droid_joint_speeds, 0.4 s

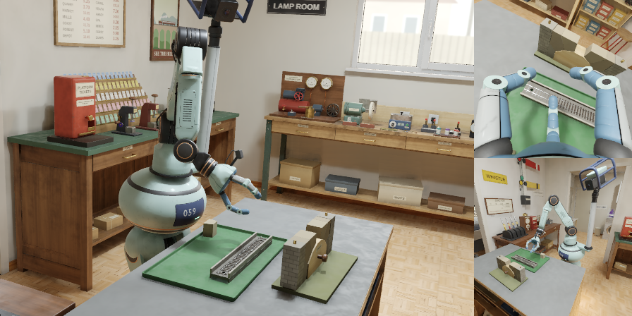R joints 37 24 135 105 57 -58, 454 -103 160, 76 41 -51, 36 -91 -20, 61, tips 0 -39 147, 33 19 147, -33 19 147. Torso joints 310. Base. Camera 1341 -1247 615, -63 75 -22, 76 65 6

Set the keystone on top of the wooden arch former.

[0.06, -0.29, 0.09, -0.71, -0.49, -0.40, 0.56, 0.000, 0.000, 0.000, 0.000, 0.000, 0.000, 0.000, 0.000, 0.000, 0.000, 0.000, 0.000, 0.000]
